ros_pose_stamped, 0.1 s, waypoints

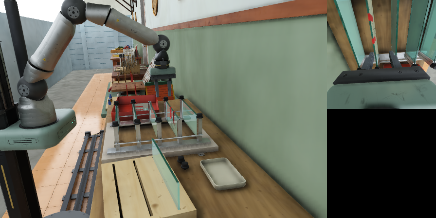R 602 60 987, 0 -1 -100, -98 -18 0, 44. Base. Camera 623 -1026 1253, -2 95 -30, 100 1 -4
pose: {position: {x: 0.6024, y: 0.0598, z: 0.9871}, orientation: {x: 0.768, y: -0.641, z: 0.003, w: 0.001}}
gripper: {position: 0.0444}
base: {forward: 0.0000, left: 0.0000, turn_left: 0.000}

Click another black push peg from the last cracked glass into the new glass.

pose: {position: {x: 0.6096, y: 0.1363, z: 0.9872}, orientation: {x: 0.770, y: -0.638, z: 0.002, w: 0.003}}
base: {forward: 0.0001, left: 0.0000, turn_left: 0.000}
